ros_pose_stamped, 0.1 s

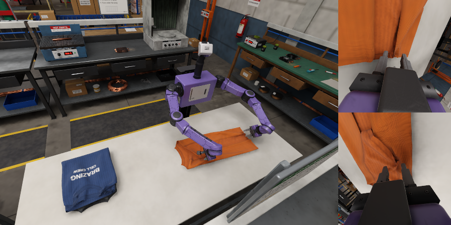R 580 -187 883, -36 10 -93, 93 -9 -37, 37. L 527 291 879, -54 -8 -84, -84 8 54, 37. Base. Camera 1046 -778 1909, -65 35 -67, 42 91 7
right_pose: {position: {x: 0.5804, y: -0.1874, z: 0.8833}, orientation: {x: -0.731, y: -0.656, z: 0.103, w: 0.158}}
right_gripper: {position: 0.0371}
left_pose: {position: {x: 0.5270, y: 0.2908, z: 0.8789}, orientation: {x: 0.658, y: -0.697, z: -0.165, w: 0.234}}
left_gripper: {position: 0.0375}
base: {forward: 0.0000, left: 0.0000, turn_left: 0.000}

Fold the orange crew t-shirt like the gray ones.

right_pose: {position: {x: 0.5846, y: -0.1900, z: 0.9026}, orientation: {x: -0.735, y: -0.667, z: 0.077, w: 0.091}}
right_gripper: {position: 0.0404}
left_pose: {position: {x: 0.5372, y: 0.2829, z: 0.8998}, orientation: {x: 0.667, y: -0.720, z: -0.112, w: 0.158}}
left_gripper: {position: 0.0404}
base: {forward: 0.0003, left: 0.0000, turn_left: 0.000}
